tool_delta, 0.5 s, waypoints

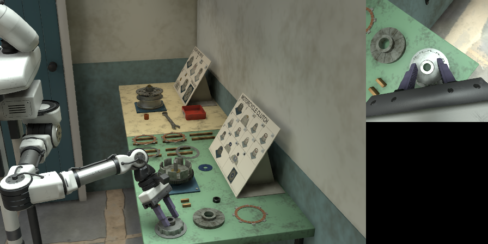R -47 807 1157, 49 83 -27, -48 0 -87, 46. Base. Camera 848, 0 38 93, 100 1 0

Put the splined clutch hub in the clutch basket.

R500500500501499499470 B500500500
